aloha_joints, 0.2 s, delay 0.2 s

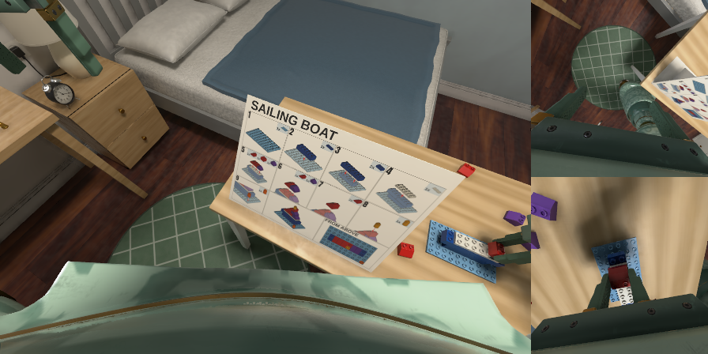R joints 69 107 -97 112 107 -64 -46, 244 -537 73, -4 8 -100, -91 41 7, 31. L joints 134 66 -102 112 157 -129 94, 420 327 380, 0 -1 -100, 0 -100 1, 110. Torso joints 285. Base. Camera 151 3 567, 46 2 -89, 5 -100 0
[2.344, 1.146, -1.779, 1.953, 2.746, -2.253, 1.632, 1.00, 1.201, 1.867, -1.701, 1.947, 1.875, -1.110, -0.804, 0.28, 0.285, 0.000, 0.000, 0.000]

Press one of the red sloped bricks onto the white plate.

[2.343, 1.146, -1.779, 1.952, 2.746, -2.253, 1.632, 1.00, 1.192, 1.875, -1.706, 1.985, 1.809, -1.081, -0.758, 0.00, 0.285, 0.000, 0.000, 0.000]
